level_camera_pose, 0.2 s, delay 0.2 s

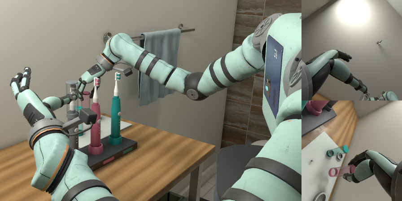R -198 363 1162, -21 94 27, -78 0 -62, 24, tips 13 21 105, 18 58 105, 3 58 105. L -184 190 667, 13 -17 98, 90 44 -4, 81, tips 13 10 103, 18 -89 104, 3 -89 105. Camera 482, 1 30 95, 100 -5 0
R450591541479594527422500438024t500500500i500500500m500500500 L454547417513483598590544496081t500500500i500500500m500500500

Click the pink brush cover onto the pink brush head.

R455573532478594525425500434009t501514496i500490497m500495498
